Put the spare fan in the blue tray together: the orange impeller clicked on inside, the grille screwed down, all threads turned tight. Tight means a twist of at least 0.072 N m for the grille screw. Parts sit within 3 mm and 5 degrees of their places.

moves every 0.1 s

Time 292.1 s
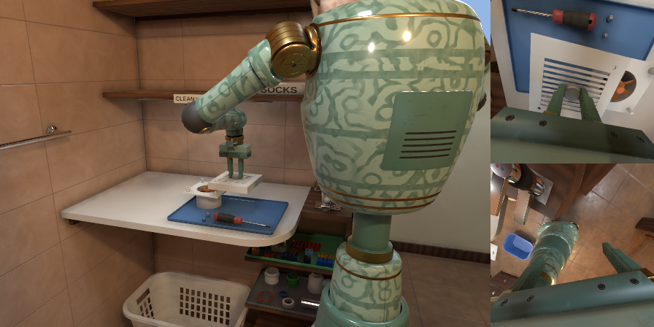C515 R617583534500600500592500539110e689525541 L489600559501600500408501538029e467532491

L473500509
L480500506501498501500
L489500503
L497499501500500500500
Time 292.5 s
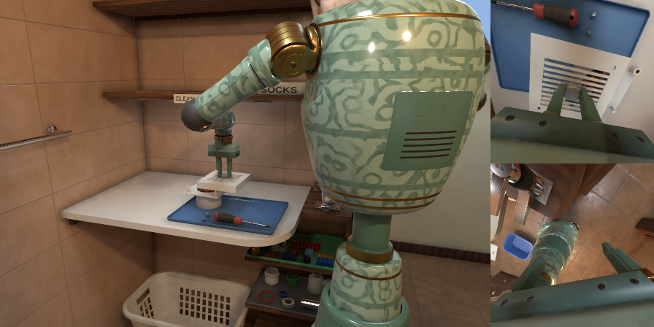C515 R617583534500600500592500539110e689525541 L480600562500600501406500535029e467531492

hold
hold
hold
hold
L484499505
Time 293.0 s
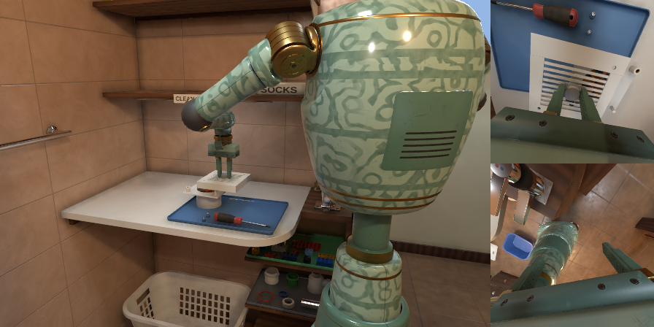C515 R617583534500600500592500539110e689525541 L480600562501600501407500536029e467531492

L468500511
L461502515
L466506513
L478511508
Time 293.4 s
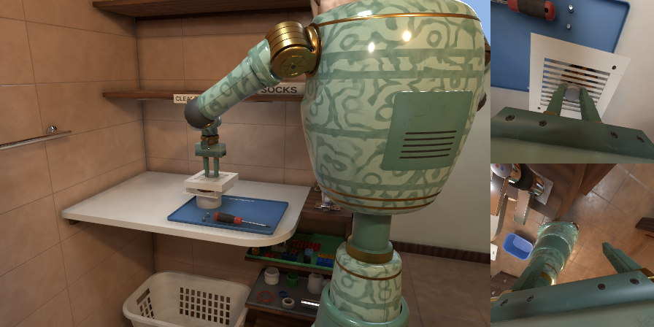C515 R617583534500600500592500539110e689525541 L466602568501600500407501536029e469530497

L491515503
L498511501
hold
hold
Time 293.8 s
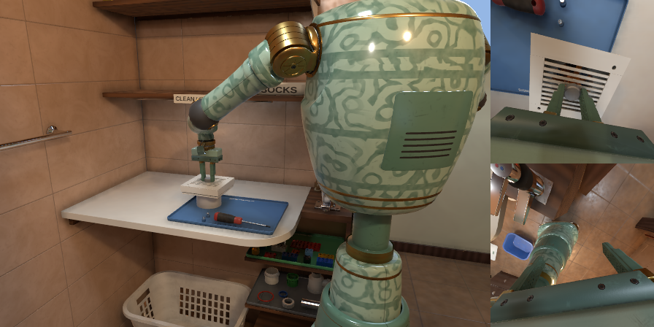C515 R617583534500600500592500539110e689525541 L463606569501600501407500536029e471532499

hold
L500501499
L500503499
L500505500
L500505500
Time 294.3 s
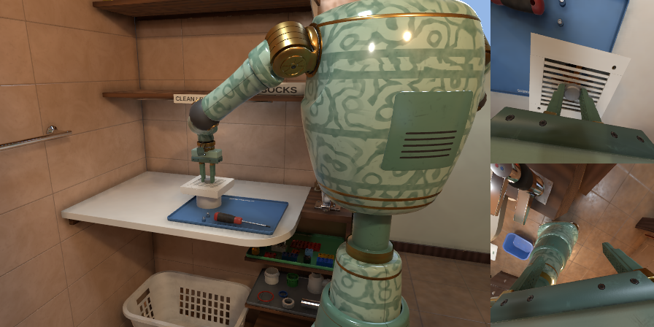C515 R617583534500600500592500539110e689525541 L463607569501600501407500536029e472532499

L501505500
L500504500501500500500
L500499499
hold
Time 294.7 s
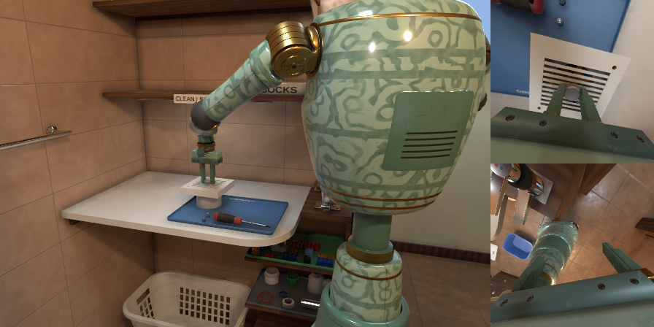C515 R617583534500600500592500539110e689525541 L463608568501600501407500536029e472532499

hold
hold
hold
L500499500499500500500
